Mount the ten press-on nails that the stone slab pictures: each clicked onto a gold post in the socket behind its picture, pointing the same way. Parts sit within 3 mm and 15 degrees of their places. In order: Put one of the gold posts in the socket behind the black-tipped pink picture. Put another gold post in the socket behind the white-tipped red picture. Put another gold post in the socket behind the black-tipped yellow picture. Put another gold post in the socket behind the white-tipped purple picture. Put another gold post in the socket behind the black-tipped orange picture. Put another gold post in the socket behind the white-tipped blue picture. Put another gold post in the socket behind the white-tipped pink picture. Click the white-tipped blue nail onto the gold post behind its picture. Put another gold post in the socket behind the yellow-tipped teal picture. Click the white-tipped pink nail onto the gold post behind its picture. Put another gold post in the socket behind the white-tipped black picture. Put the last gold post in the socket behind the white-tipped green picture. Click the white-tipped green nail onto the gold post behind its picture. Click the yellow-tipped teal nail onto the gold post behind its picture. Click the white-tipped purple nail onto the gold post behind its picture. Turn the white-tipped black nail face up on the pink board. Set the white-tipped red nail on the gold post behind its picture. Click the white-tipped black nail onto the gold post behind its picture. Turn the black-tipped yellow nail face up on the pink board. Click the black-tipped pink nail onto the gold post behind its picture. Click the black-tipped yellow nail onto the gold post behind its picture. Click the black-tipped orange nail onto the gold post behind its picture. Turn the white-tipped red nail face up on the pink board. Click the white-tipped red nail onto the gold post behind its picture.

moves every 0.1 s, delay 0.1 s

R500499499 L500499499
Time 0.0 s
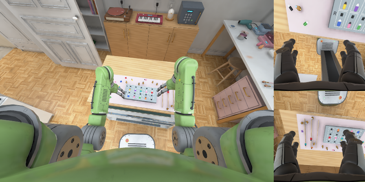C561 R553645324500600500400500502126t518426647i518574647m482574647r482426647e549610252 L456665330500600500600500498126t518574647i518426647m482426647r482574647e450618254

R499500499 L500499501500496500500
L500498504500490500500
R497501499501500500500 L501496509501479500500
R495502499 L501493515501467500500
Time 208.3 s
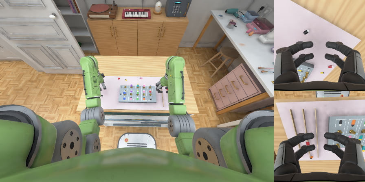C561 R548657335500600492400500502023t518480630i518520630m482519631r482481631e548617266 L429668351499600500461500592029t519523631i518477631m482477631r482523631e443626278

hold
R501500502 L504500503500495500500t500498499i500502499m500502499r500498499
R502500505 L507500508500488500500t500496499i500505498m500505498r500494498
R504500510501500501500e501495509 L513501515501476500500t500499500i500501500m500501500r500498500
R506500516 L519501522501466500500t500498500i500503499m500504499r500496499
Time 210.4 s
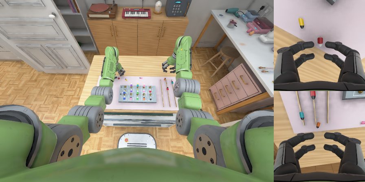C561 R564658383490599500401490507023t518480630i518520630m482519631r482481631e558603306 L456675383499600502413500450026t519521631i518479630m482479631r482521631e453617304

hold
hold
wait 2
R499499499
R498499499
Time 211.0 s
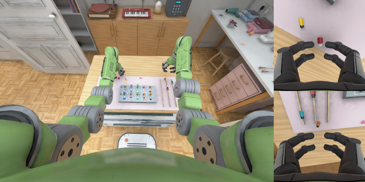C561 R564658383490599501401490507023t518480630i518520630m482519631r482481631e558603306 L456675383499600502413500450026t519521631i518479630m482479631r482521631e453617304

hold
R499499498
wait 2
Rt500498502i500502502m500503502r500498502
Rt500487511i500513511m500514511r500487511
Rt500470517i500533518m500533517r500467517
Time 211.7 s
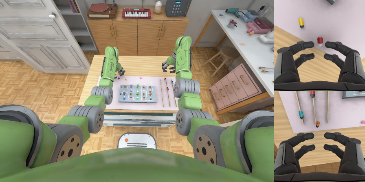C561 R564658383490599501401490507024t518480631i518520631m482519631r482480631e558603306 L456675383499600502413500450026t519521631i518479630m482479631r482521631e453617304

Rt500456514i500542514m500542514r500458514
Rt500464506i500537506m500537506r500463506
Rt500475499i500525499m500526499r500474499
Ri500513498m500513498
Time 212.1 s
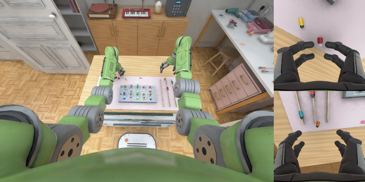C561 R564658383490599501401490507115t519434648i518565648m482565649r482435649e558603306 L456675383499600502413500450026t519521631i518479630m482479631r482521631e453617304

hold
hold
Rt500502500i500498500m500498500r500502500 L498510499500498500500
Rt500505500 L497521499500496500500
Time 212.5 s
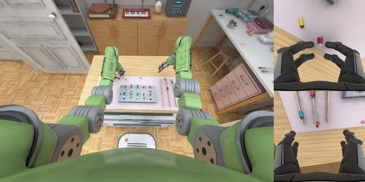C561 R564658383490599501401490507126t519426647i518573647m482574647r482426647e558603306 L456675384499600503413500450026t519521631i518479630m482479631r482521631e453617305

Ri500496500m500496500r500504500 L497521498
Rt500504500i500496500m500496500r500503500 L498511499
Rt500503499i500496499r500503499 L499504498
Rt500503499i500496499m500497499r500503499 L500502498t500497500i500502500m500503500r500497500
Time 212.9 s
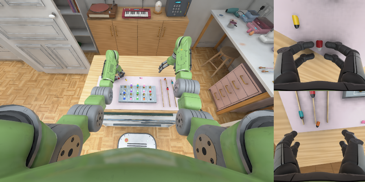C561 R564658383490599501401490507120t519432647i518568647m482568647r482431647e558603306 L455682384499600502415500447025t519521630i518479630m482479631r482521631e452618305

Rt500502500i500496500m500497500r500503500 Lt500495500i500505500m500505500r500495500
Rt500503500i500497500m500497499r500504500 Lr500495500
Rt500500501i500497501m500498501r500503501 Lm500505500r500495500
Rt500504502i500491502m500492502r500509502 Lt500497501i500504501m500505500r500495500
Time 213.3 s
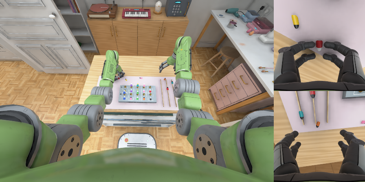C561 R564658383490599501401490507112t519436646i518564647m482565647r482435647e558603306 L455683384499600502415500447018t519517630i518483630m482484631r482516631e452618305

Rt500501500i500499500m500500499r500499500 Li500504501m500505500r500495500
Rt500503500i500496500m500495500r500504500 Lt500497500i500505500m500505500r500495500
Rt500499499i500504499m500502499r500498499 L500502498t500496500i500505500m500505500r500495500
Rt500501500i500498500m500497500r500502500 Lt500496500i500505500m500505500r500495500
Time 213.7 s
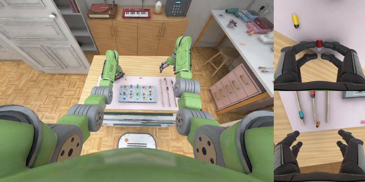C561 R564658383490599501401490507105t519438647i518559647m482561647r482439648e558603306 L455682384499600502415500447012t519515630i518486630m482489631r482511631e452618305

Rt500499499i500503499m500502499r500498499 Lt500501500i500500501m500505500r500495500
Lt500499499i500502499m500501499r500499499
Lt500497498i500505497m500503497r500497497
Ri500502500 Lt500495497i500507496m500506495r500494495
